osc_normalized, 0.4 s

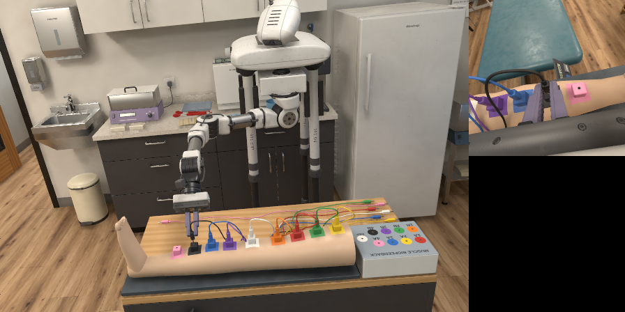R 898 -369 1020, 77 1 -64, 1 -100 -1, 11. Base. Camera 1872 -174 1712, -91 -4 -42, 0 100 -9

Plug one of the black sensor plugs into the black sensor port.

[0.006, -0.004, -0.064, -0.006, 0.004, 0.001, 1.00, 0.000, 0.000, 0.000]
